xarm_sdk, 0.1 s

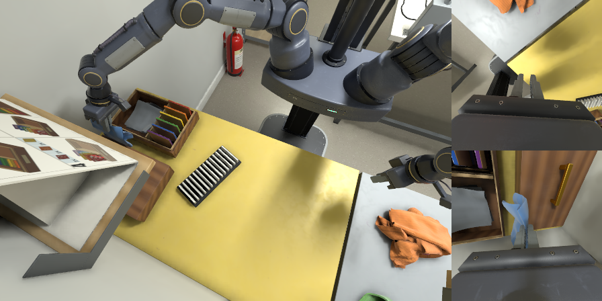R 580 -640 170, 34 -16 -93, 93 18 31, 4. L 370 248 152, -9 -19 -98, 75 -66 7, 14. Base. Camera 740 -70 801, -36 -21 -91, -43 90 -4
right.set_servo_cartesian([580.4, -640.2, 170.1, 161.5, 12.2, 96.9])
right.set_gripper_position(33)
left.set_servo_cartesian([369.9, 248.5, 152.1, 176.2, 11.6, 47.9])
left.set_gripper_position(107)
base.move(0.0, 0.0, 0.0)

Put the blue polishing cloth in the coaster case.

right.set_servo_cartesian([576.4, -640.0, 159.8, 160.9, 12.0, 94.8])
right.set_gripper_position(47)
left.set_servo_cartesian([369.9, 248.6, 152.0, 176.1, 11.7, 47.8])
base.move(0.1, 0.0, 0.0)
